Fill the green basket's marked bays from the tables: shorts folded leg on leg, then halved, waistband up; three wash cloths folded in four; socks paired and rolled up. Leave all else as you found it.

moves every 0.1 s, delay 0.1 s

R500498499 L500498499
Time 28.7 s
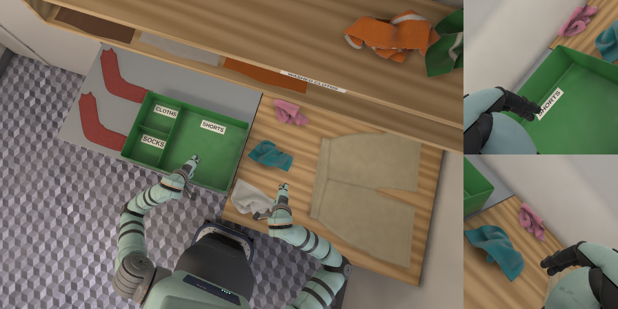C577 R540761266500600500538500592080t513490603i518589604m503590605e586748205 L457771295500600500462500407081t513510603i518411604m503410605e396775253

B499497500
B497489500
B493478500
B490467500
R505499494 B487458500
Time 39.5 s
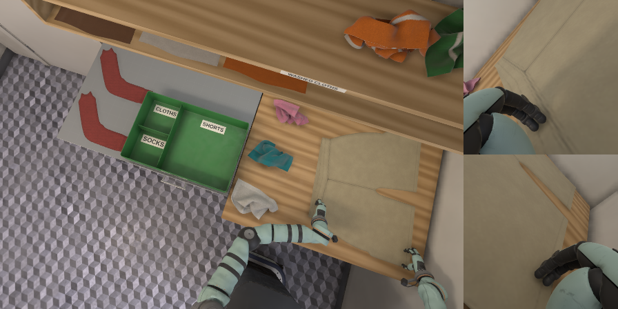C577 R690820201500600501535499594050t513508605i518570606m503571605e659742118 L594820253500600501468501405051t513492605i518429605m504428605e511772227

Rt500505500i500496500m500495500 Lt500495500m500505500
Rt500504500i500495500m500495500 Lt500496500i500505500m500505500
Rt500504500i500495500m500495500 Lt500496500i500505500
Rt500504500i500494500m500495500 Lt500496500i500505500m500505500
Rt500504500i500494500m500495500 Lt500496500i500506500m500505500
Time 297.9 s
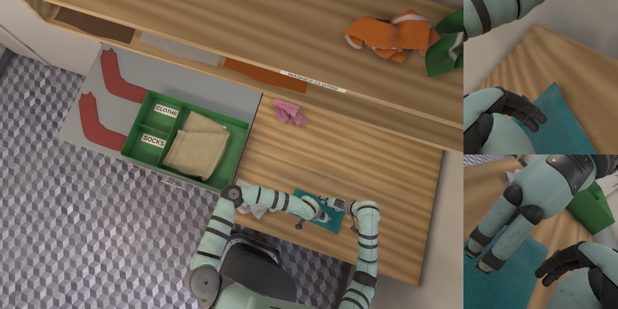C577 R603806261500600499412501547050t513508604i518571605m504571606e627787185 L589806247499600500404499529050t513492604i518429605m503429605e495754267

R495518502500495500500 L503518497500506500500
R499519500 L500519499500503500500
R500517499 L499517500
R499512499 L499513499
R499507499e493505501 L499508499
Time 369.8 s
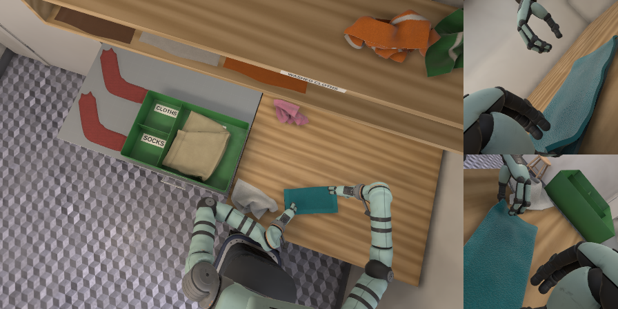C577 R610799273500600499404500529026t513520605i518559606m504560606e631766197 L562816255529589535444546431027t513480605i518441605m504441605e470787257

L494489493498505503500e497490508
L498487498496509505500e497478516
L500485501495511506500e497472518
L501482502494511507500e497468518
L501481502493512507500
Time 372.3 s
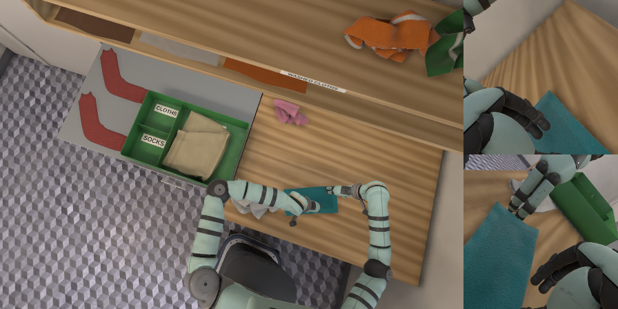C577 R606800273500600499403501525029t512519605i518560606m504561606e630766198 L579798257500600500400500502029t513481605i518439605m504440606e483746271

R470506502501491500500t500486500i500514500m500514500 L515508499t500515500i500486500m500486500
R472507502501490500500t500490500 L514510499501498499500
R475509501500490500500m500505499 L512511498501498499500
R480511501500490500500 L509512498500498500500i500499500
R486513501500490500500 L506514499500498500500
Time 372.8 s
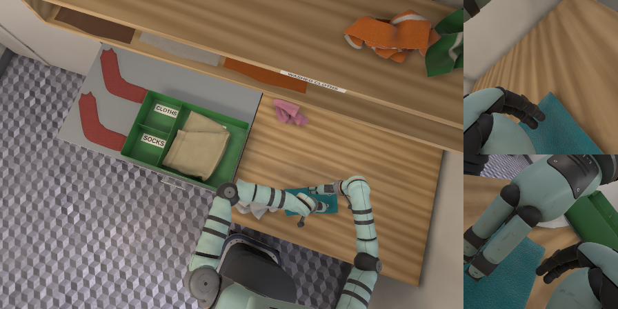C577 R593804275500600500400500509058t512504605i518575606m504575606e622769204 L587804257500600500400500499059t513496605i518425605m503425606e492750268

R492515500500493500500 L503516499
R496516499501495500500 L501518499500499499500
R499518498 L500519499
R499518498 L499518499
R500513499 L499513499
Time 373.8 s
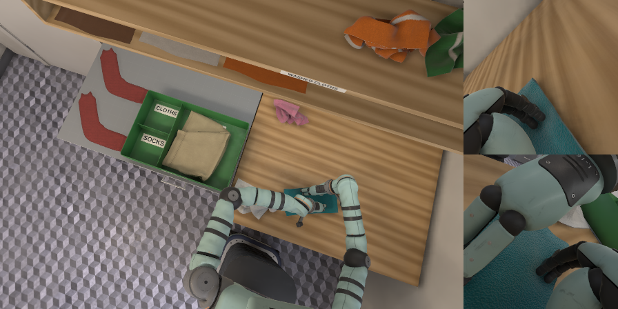C577 R589819275500600501400500497060t512503605i518575606m503576605e615774206 L589819257501600500400501497059t512497605i518425605m503424605e494760265

Rm500500501 Lt501488500
Lt500493499m500505500
Ri499501499 Li500505499m500505500
Rt500504499i500497499m500495500 Lt501492499i500508499m500506500
Rt500509500i500492500m500490500 Lt502481496i500515498m500510499
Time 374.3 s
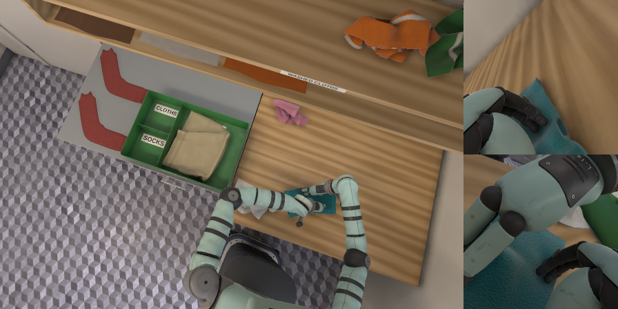C577 R589819275500600501400500497059t513503605i518575605m503575605e615774207 L589819257500600500400500497041t512487604i517434605m503432605e494760265

Rt500512500i500487500m500488500 Lt503471492i500520496m500513498
Rt500503500i500497500m500497500 Lt503475492i500518495m500512498
Rt500515498i499491499m500496499 Lt502486496i500511497m500509499
Rt501527494i499484497m500492498 Lt500496499i499506499m500504500
Rt502531491i499480495m500489498 Lt500500501i499503500m500502501
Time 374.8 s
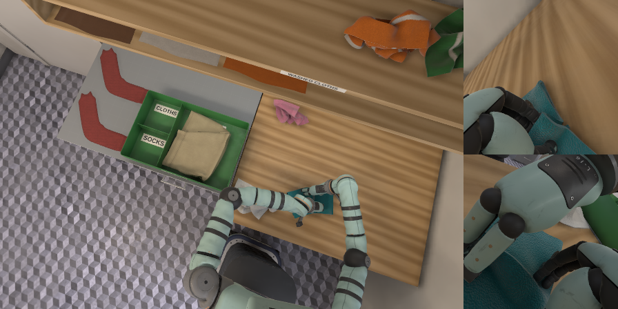C577 R589819275500600501400500497035t513517604i517563605m503566604e615774206 L589819257500600500400500497007t514467601i518448603m503446603e494760265

Rt502523492i500483495m500489498 Lt500502501i500502500
Rt501510497i500490498 Lt500503502i500501501
Rt500504500i500493499m500496500 Lt500504502m500501501
Rt499500501i500496500m500497501
Rt499499501i500497500
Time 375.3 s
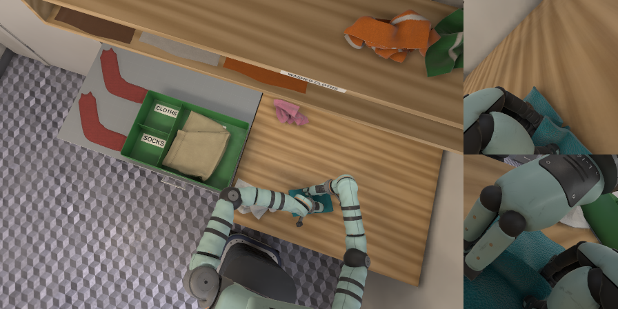C577 R589819275500600501400500497011t514531602i517553604m503557604e615774206 L589819257501600500400501497010t513471603i517449605m503447605e494760265

Rt499499501i500498500 Lm500501500
Rt499499501 Lt499502501
Rt499498500i500499500
Rt499499500m500499500
Rt499495501i501504501m500502501 Lt499506501i501496501m500497501
Rt499484502i501515502m500513501 Lt499516502i501485502m500487502
Rt499475501i500525501m500518501 Lt500524501i500476501m500479501
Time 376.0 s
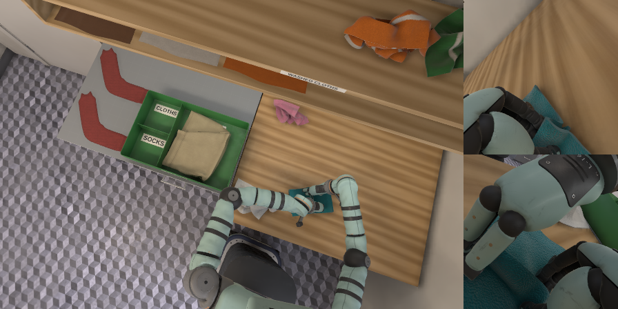C577 R589819275500600501400500497018t513525604i518554605m503557605e615774207 L589819257501600500400501497014t513474604i518448605m503446605e494760265

Rt500475500i500525500m500521500 Lt500523500i500477500
Rt500479498i500520498m500519499 Lt501520498i500481498m501482498
Rt500485498i500514498m500515499 Lt500515498i500486498m501487498
Rt500489498i500510498m500512499 Lt500512498i500490498m501489498
hold
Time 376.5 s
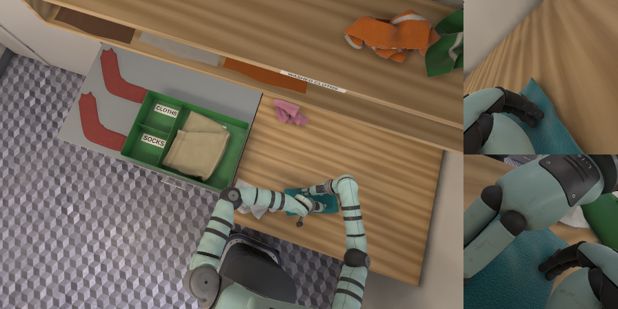C577 R589819275500600501400500497071t513497604i518582605m503580605e615774207 L589819257501600500400501497063t513498604i518421605m504423605e494760265

Rt501497500m500505500 Li500497499m500496500
Rt500508502i500495502m500497501 Lt500498501i500503501m500500501
Rt500516502i500489502m500493501 Lt500488502i500509502m500504502
Rt501524502i500484503m500491501 Lt501480501i500514502m500507501
Rt501529499i500481501m500489500 Lt501475499i500517500m500509500
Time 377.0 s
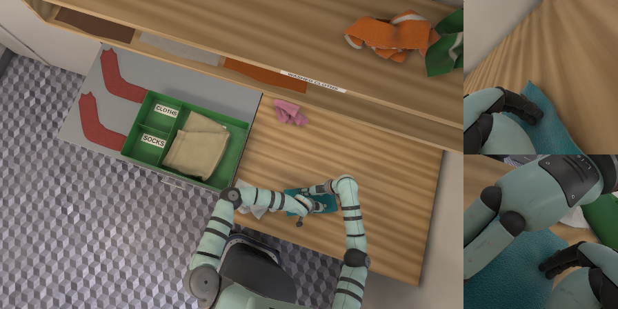C577 R589819275500600501400500497068t513500605i517581606m504581605e615774206 L589819257501600500400501497065t512499605i517422605m504421605e494760265

Rt501521498 Lt501480499m500507500
R500499499t500514497i500485498m500489499 L499497500t501488498i500511499m500507500
R500493499t500506498i500490498m500490500 L499484499t500494499i500509499m500508500
R500488499i500492498m500490500 L499471499t500499500m500507500
R499488498t499500500 L499467499500499500500
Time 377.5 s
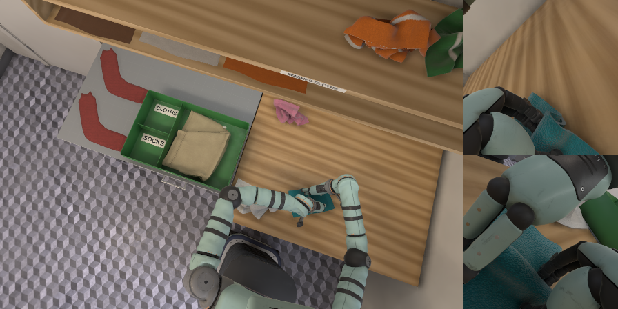C577 R589817275500600500400500497025t514525603i517561605m504564605e615773206 L589814257500600500400500497027t513477603i517439605m504434605e494758266

R499491497t499498501m500496500 L497468499500498499500t500502500m500503500
R499494497 L491471500500497499500m499502500
R499496496t500498500 L484473502501497498500
R499498494t500499500m500499500 L476475504501496498500t499507501i500495501m500498501
R499498492t500499500 L469477505500496498500t499512501i500489501m500492501
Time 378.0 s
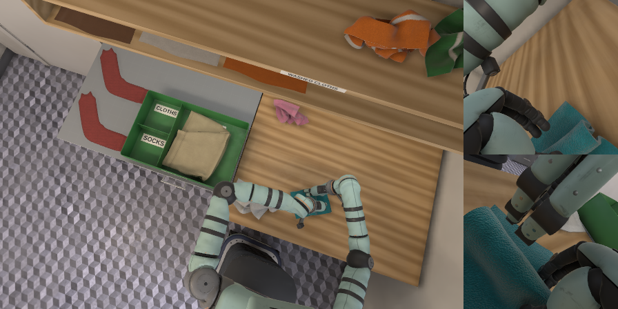C577 R589814274500600501400500497023t513523604i517559604m504559605e617773206 L586800258503600501400503493026t513479604i517441604m503439605e489749269

R500498493t500499500i500501500 L472483504499497498500t500516500i500485500m500487500
Ri500501501 L485493501t500514500i500487500m500487500
Rt500499501
L500499500500500501500t500505500
hold
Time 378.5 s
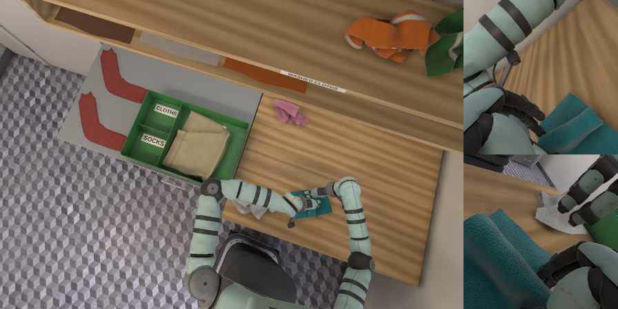C577 R589814272500600500400500497025t513521604i517560605m504559605e619774204 L575793260505600501401505488061t513497604i517424605m503423606e478745272

Ri500499500m500499500
hold
Rt500499500i500501500m500501501
Rt500494500i500505500m500506501
Rt500491500i500508500m500509500
Rt500492500
hold
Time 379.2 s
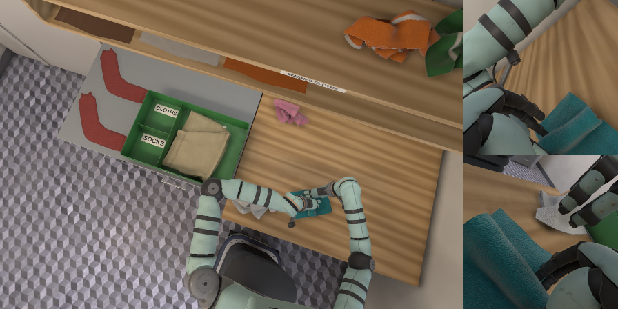C577 R589814272500600500400500497034t512516605i517564606m504563606e619774204 L576793260505600501401505488063t513499604i517423605m503423606e478744272

Rm500502500
hold
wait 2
R502492497500505500500 L496503501500503501500
R504487496500510500500 L493507503500507502500
R505485495500512500500 L492508504500508502500
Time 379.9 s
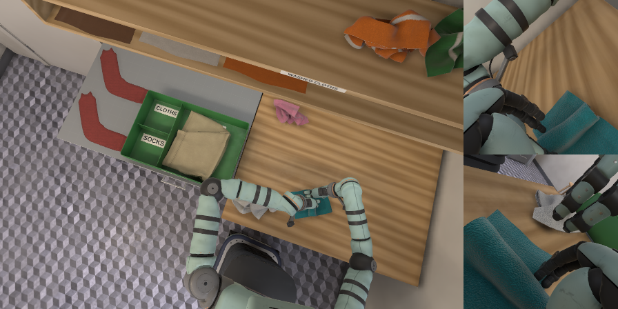C577 R590812272500600500400500502043t512512605i517567605m504568605e620774203 L574795260503600500400504492063t513499604i517423605m503423606e478745272

R505485495500512500500 L492509505500508502500
R505485495500511500500 L492509504500508502500
R504486496500511501500 L493508504500507502500
R502491497500507501500 L496504502500505501500
hold
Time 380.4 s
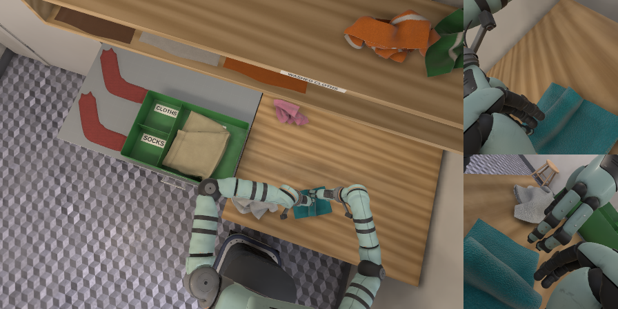C577 R593805270500600501403500524043t512512605i517567605m504568605e627773197 L571800263500600500400500506063t513499604i517423605m503423606e475747272

L499499499
hold
Rt500503500i500497500m500497500 Lt500497500i500502500m500503500
R502499498500505500500t500509500i500492500m500492500 L501499498500501500500t500491500i500508500m500508500
R505499496500510500500t500512500i500488500m500488500 L502499497500503500500t500487500i500512500m500512500
R506499495500512500500t500512500i500487500m500488500 L503499496500504500500t500488500i500511500m500512500
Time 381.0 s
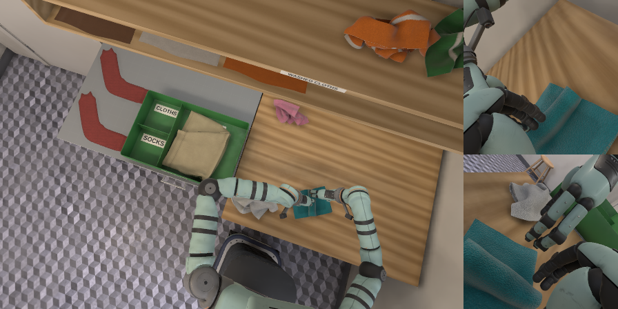C577 R593805270500600500404500529033t512517605i517562606m504562605e628773195 L571800263500600500400500508052t513493604i517428605m503428606e475748272

R506499495500513500500t500503499i500497499m500498499 L503500496500504500500t500489500i500512500m500513500
R506499495500514500500t501513496i500492497m500496498 L502502497500504500500t500490500i500512500m500513500
R506500495500515500500t500503500i500496500m500495500 L502502498500504500500t500490500i500513500m500512500
R506501496500515500500i500498501m500497501 L502503497500504500500t500490500i500506500m500506500
R504501496500515500500t500499501i500499501m500497501 L502504496500505500500t500496500i500505500m500504500
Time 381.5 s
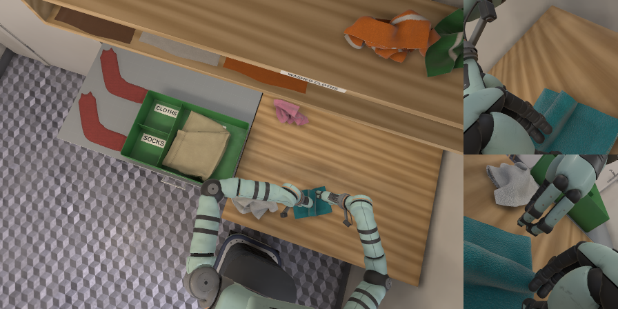C577 R597806267500600500416500554009t513529604i517550605m504552605e633775188 L573802262500600500401500516017t513477605i517447606m503447606e477749271

R504501496500516500500t501509497i500495498m500497499 L501505498500505499500t500496500
R504502497500516500500t500501500i500499500m500498500 L501506498500504499500t500496499i500505499m500503499
R503503497500516500500t501506498i500496499m500498499 L501507497500504500500t500498500i500501500m500501500
R502503497500516500500t501511496i500493497m500497498 L501507498500505500500
R502503497500516500500t500497501i500502500m500501500 L500507498500505500500m500499500
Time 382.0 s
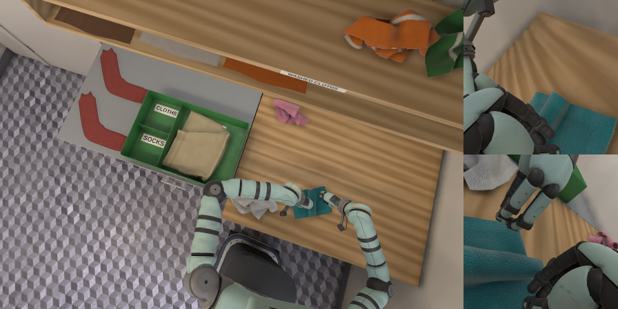C577 R600808266500600500436500577002t513533603i517547604m504549604e636777181 L574806261500600500403500525008t513471604i517451605m503451606e479753271

R501504498500515500500i500505501 L500508499501505500500
R500506499500512500500i500504502 L500510499501504500500
R499509499500509500500 L499513499500503500500
R499514499500505500500 L499516499
R500518499 L499517499
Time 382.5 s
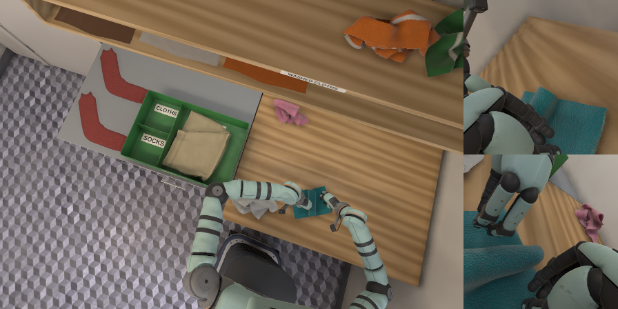C577 R600812265500600500455500589008t513529604i517550605m504550605e636780178 L574813261500600500405500533009t513472605i517451606m503450605e481758269

R500514500 L499513499
R499508499 L499508499
R499504499 L499504500
R499501499 L499502500
R499500499
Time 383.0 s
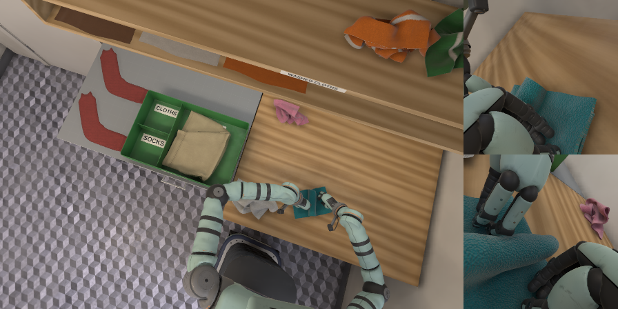C577 R600819265500600500456500590008t513529604i517550605m504550605e635783176 L574818261500600500405500532009t513472605i517451606m503450605e481762268

Rm500500501
Li500499500
Rt500499501 Li501499499
L498500499
R502499500 L496500499
R505499501t499498500i501500500 L494500498i500499500
R507499501m499500500 L492500498t500501500
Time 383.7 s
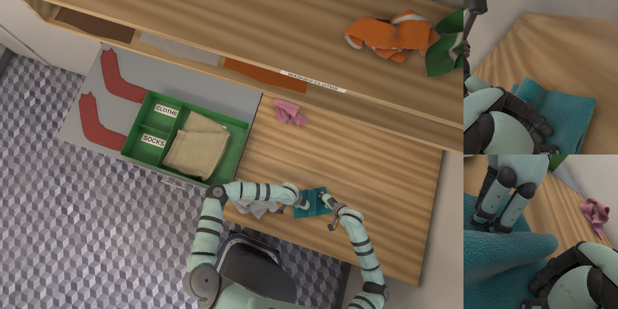C577 R601819265499600500456500590008t513529605i518550605m504550605e635783176 L574819260500600500405500532008t513471604i518450605m503450605e481762268

R507499501 L491500498
R508500501i500501500 L491500498
R508499501e498502500 L490500498i500500501
R508499501m500501500 L490500497m500501499
R507500501 L491499497
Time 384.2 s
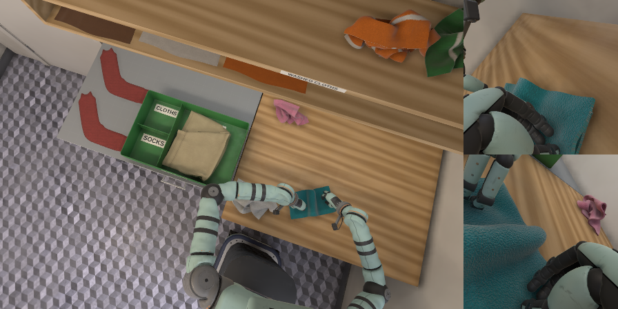C577 R605819266499600500456500590008t513528605i518550605m503550605e635783176 L569819260500600500405500532008t513471604i518450605m503449605e476762269

R507499501 L492500498t500502500
R506499501 L493500498
R504499500i499501500m501501501
R501499499
L498500500i499499500m500500501
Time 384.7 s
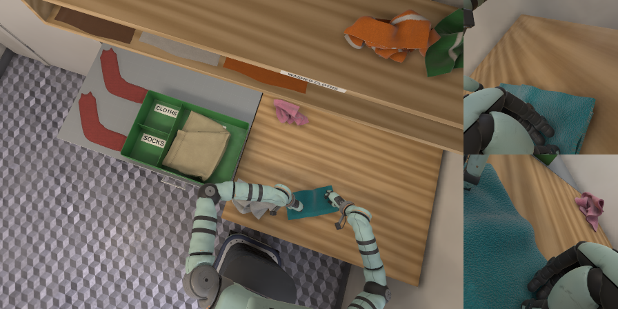C577 R608819267499600500456500590009t513529604i518550605m504550605e635782176 L566819259500600500405500532008t513471604i518450606m503450605e473762269

Lt500502501
Rt500499500 L499499499500499500500
R500500501500496499500 L501499494500496500500
R501499503500492499500 L503500489500492500500
R501499503500490500500i501501501m499501500 L504500486500490500500i501500500
R501500502500489500500 L505499485500489500500
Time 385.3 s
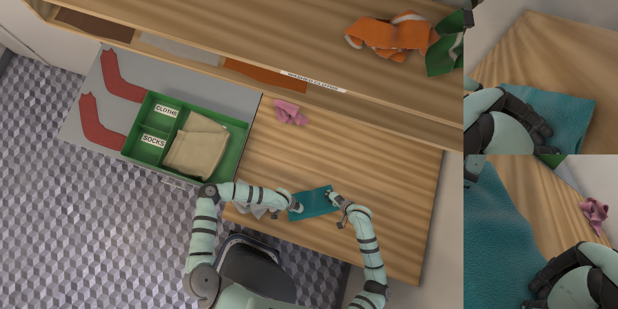C577 R609819268500600500450500587009t513528604i517550605m504550605e635782177 L567819257500600500404500526010t512473605i517450605m503451605e473762269

R501499501500488500500 L505500484500488500500t501500500
R500499500500488500500i500501500 L505500483500488500500t501499500e508503499
R499499500500487500500 L505500482500488500500m500499500
R497499499500487500500 L505500481500487500500i500499500
R493499498500487500500 L504500480500486500500
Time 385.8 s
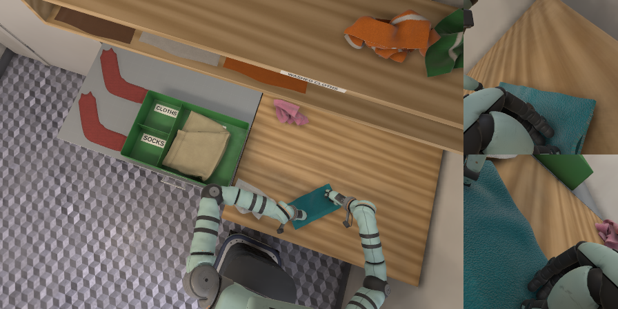C577 R609819268500600500430500572009t513528604i518550605m503550605e634780181 L570819248500600500400500502009t512472605i518451605m503451605e477763269

R491499497500487500500m500502501 L503500479500486500500i500498501
R490499497500487500500 L503500479500487500500t501499500m500499501
R489499497500487500500 L502500479500487500500
R487499496500486500500m501502501 L501500480500486499500
R485499495500486500500t500500501 L500500480500486499500t501500500
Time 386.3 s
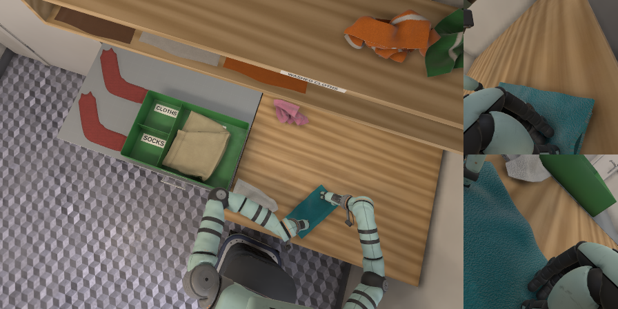C577 R604819267500600500414500552009t512528604i518550605m503550605e632780185 L572819237500600500403500476008t512471605i518450606m503450606e483769266

R484499495500487500500 L499500480499487500500
R483500494500488500500 L498500481500487500500t501501500
R482500494500488500500 L498500481500487500500
R482499494500488500500i500500501 L498500482500488500500m500500499
R482499493500488500500t500500499m499501500 L497500483500488500500t501502500i500500499
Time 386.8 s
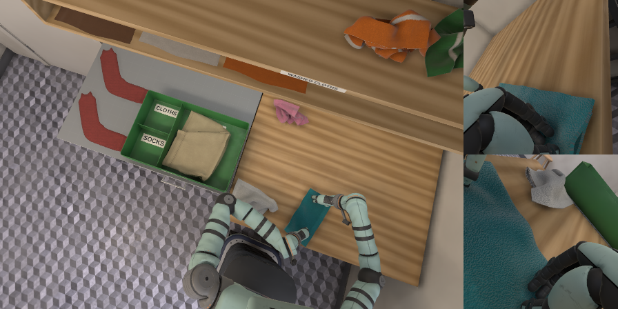C577 R595819264500600501404500529009t512528605i518550605m504550605e630780188 L572819228500600500412500453008t513471604i518450606m503449606e490775261

R482500493499489500500 L496499484500488500500
R482500493499490500500 L496499485500489500500e512508490
R483499493500491500500i501501500 L497500486500491500500t501501500m500499500
R489499495500494500500t501501500m500501501 L498499491500495500500t501495499i500503500m500501500
L498499497500498500500t501489497i500507498m500503499
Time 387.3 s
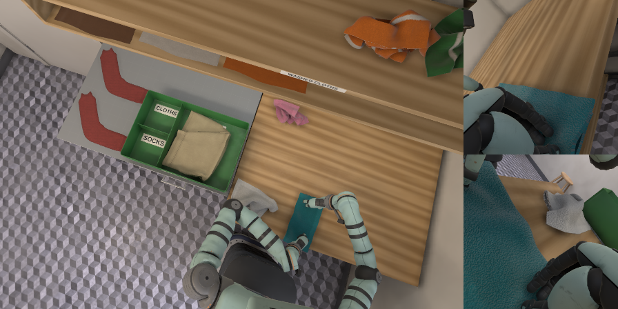C577 R587819261500600500400500510008t512528604i518549606m503550605e627780191 L571819220500600500422500437009t513471604i518450605m503449605e496781255

Ri500502500 Lt501484494i499510496m500505498
Lt501488496i499507497
Lt500496499i500503500m500502500
Ri500502500 Lt501500500i500502500m500500501
Lt501501501i500501500
Lt501501501
Lt501502501m500499501
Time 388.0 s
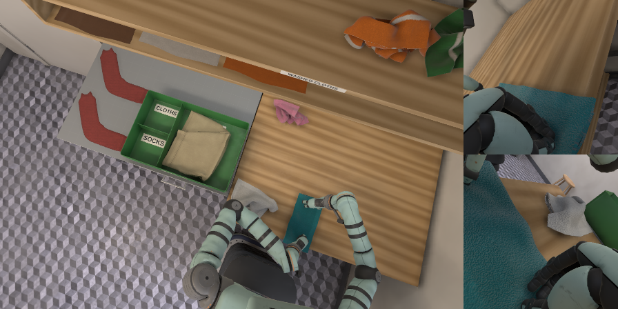C577 R586819261500600500400500509008t513529604i518550605m503550605e627780192 L570819220500600500423500436000t512463602i517454604m503453604e496781254

R499498499 L499498499t500503501i500499500
R499486498500503500500 L499486500t500504501i500499501
R500472498500506500500 L498473501500499500500
R501473498501509500500m500500499 L496471502t500506502i500496501m500497501
R501482497501511501500i500499500 L495476504500500500500t500505501
R502488496501513502500m500499500 L493480507500501500500
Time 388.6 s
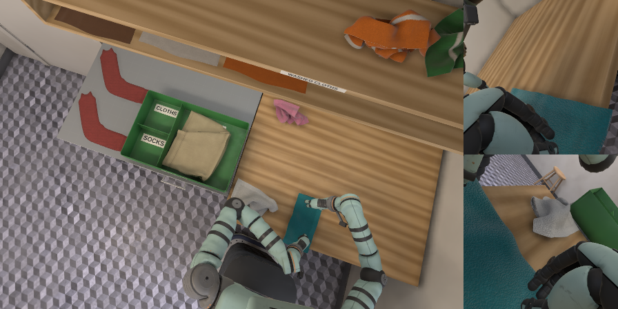C577 R587810260500600501402500519009t513529604i518551605m503551605e630777190 L570809221500600500423500436005t512469604i517452605m503451605e498778256

R502490495501514503500 L489482510500502500500m500499500
R501491494501515503500 L486482513
R501491494502515502500 L483483514500501500500
R501492494502516502500 L481485516500501500500
R501493493501516503500e504507483 L480486518500502501500
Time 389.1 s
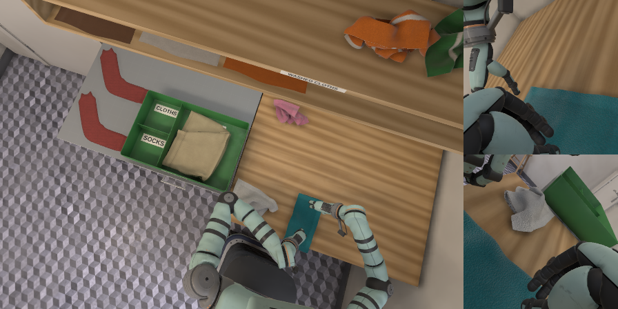C577 R588805258496600504411494546008t513529604i518550605m503550606e635777182 L563800228501600500422500438009t512471604i517450605m503450605e491772262

R500494492501516503500 L478488520
R500495492502517503500 L478489520500501500500
R499496493502517503500 L479490520501501500500
R499497493502517503500 L480491519501502500500
R498498492502517502500 L482492517500502500500
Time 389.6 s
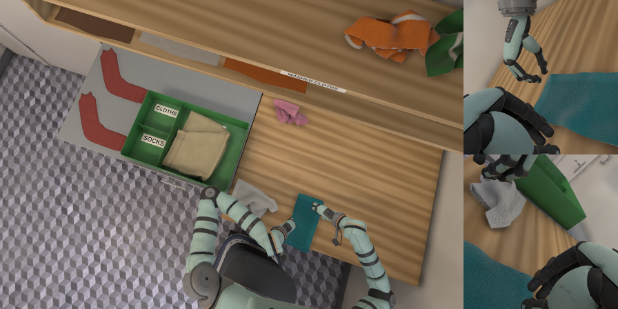C577 R588803254492599509432488572008t513529604i518550605m503550606e638780172 L551794239500600500420500440009t512471604i517450605m503450605e475767267

R497499492502518501500 L485493516
R496499492503518501500 L487494515500501500500
R496499492503517501500 L487494514500502500500
R496499492503517500500 L487494514
R496499492504517500500 L488495514500501500500
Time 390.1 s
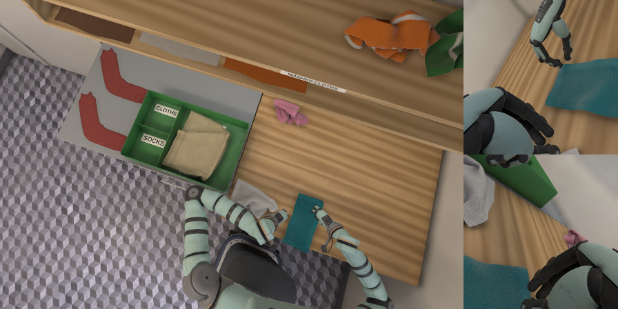C577 R587803250494598517460482590008t513529604i518550605m503550606e638785164 L544791249500600500418500443009t512471604i517450605m503450605e460765268

R495499492504517500500 L488495513500501500500
R495499492504517500500 L489495513500501500500
R494500492503517501500 L490495513501502500500
R494500492503516501500e480522498 L490496512
R494500492503516500500 L490496512500501500500
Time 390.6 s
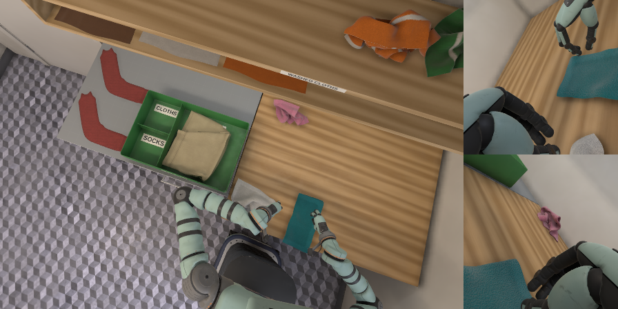C577 R585803246500597525491475597008t513529604i518550605m503550606e632793161 L538789256500600500416500445009t512471604i517450605m503450605e450763266

R494501492503516500500 L491496512
R494501492504515500500 L492497511500501501500
R494501492503515500500 L493498510
R494501492503515500500 L494497509500501500500
R494501492503514500500 L494498509500502500500
